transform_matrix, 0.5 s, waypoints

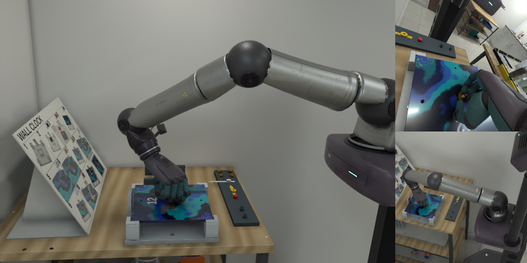R 555 -84 894, 0 -1 -100, -83 55 0, 8, tips 17 30 106, 18 62 107, 7 43 69, -10 40 61, -21 40 55. Base. Camera 599 789 1352, -12 -95 -28, -99 11 4
matrix: -0.554 -0.832 -0.001 0.555 -0.832 0.554 -0.008 -0.084 0.007 -0.004 -1.000 0.894; gripper: 0.008; thumb: 0.017 0.030 0.106; index: 0.018 0.062 0.107; middle: 0.007 0.043 0.069; ring: -0.010 0.040 0.061; little: -0.021 0.040 0.055
base: 0.000 0.000 0.000

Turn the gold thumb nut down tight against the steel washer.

matrix: -0.938 0.348 0.001 0.557 0.348 0.938 0.001 -0.086 -0.001 0.001 -1.000 0.894; gripper: 0.000; thumb: 0.018 0.040 0.101; index: 0.020 0.051 0.102; middle: 0.007 0.043 0.065; ring: -0.010 0.041 0.057; little: -0.021 0.040 0.052
